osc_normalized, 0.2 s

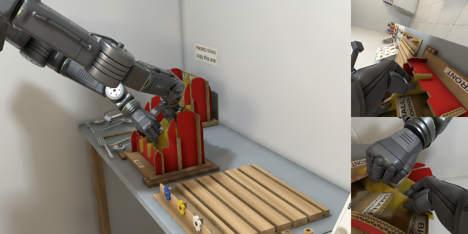R 607 -112 126, 46 0 -89, 9 99 5, 0, tips 13 30 104, 21 43 104, 5 43 105, -9 36 47, -18 35 43. L 532 -101 76, 52 -10 -85, 17 98 -1, 0, tips 13 -34 104, 14 -46 106, 5 -38 53, -8 -35 48, -18 -35 43. Base. Camera -193 -1320 612, 53 79 -31, 82 -57 -6

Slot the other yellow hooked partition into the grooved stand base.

[0.000, 0.001, -0.035, 0.000, 0.000, 0.000, 1.00, 0.000, 0.000, 0.000, 0.000, 0.000, 0.000, 0.000, 0.000, 0.000, 0.000, 0.000, 0.000, 0.000, 0.000, 0.000, -0.002, 0.001, -0.040, 0.000, 0.000, 0.000, 1.00, 0.000, 0.000, 0.000, 0.000, 0.000, 0.000, 0.000, 0.000, 0.000, 0.000, 0.000, 0.000, 0.000, 0.000, 0.000, 0.000, 0.000, 0.000]
